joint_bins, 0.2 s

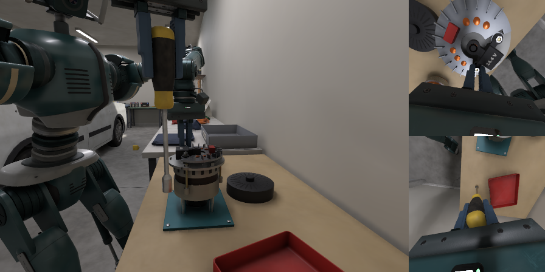R joints 115 49 -93 92 -72 104 -87, 468 -261 363, 0 2 -100, 75 66 1, 29. L joints 108 20 -109 107 -77 73 31, 395 34 190, 0 0 -100, -78 -63 0, 10. Torso joints 403. Base. Camera 588 -521 327, -23 95 -19, 97 24 0

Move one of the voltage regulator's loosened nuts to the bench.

128 128 128 128 128 128 128 0 128 128 128 128 128 128 128 47 128 128 128 128
